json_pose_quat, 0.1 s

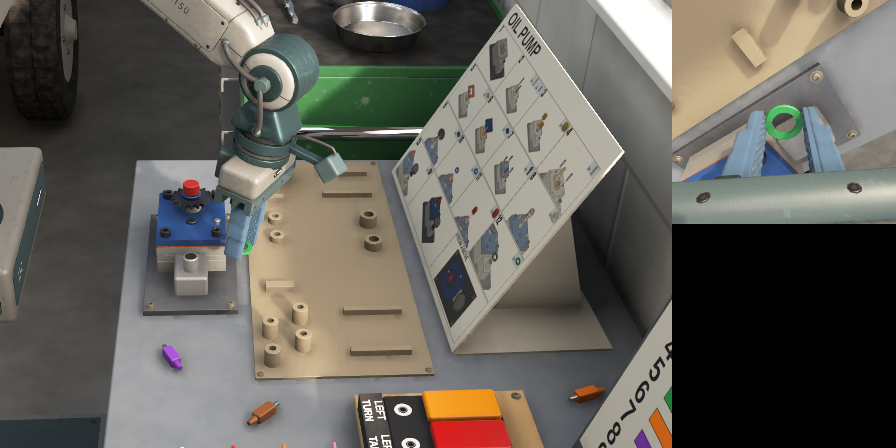R 470 -254 72, -17 3 -98, -48 -88 6, 29. Base. Camera 431 -1311 766, 12 84 -53, 99 -11 5
{"arm": {"position": [0.470, -0.254, 0.072], "rotation": [0.007, 0.965, -0.247, -0.087], "gripper": 0.029}, "base": [0.000, 0.000, 0.000]}

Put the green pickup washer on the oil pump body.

{"arm": {"position": [0.426, -0.253, 0.072], "rotation": [0.005, 0.937, -0.348, -0.023], "gripper": 0.000}}
